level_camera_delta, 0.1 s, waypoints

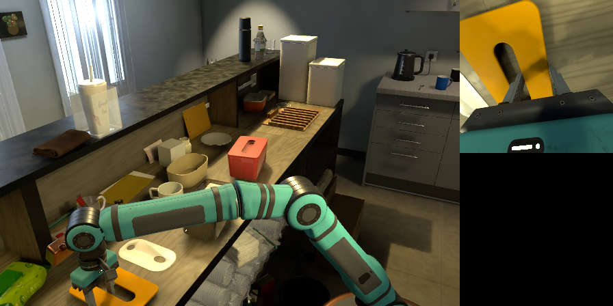R -351 750 700, 0 100 0, -49 0 -87, 51. Base. Camera 774, -1 43 90, 100 2 0

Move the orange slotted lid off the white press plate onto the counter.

R501506500500501500494 B500500500
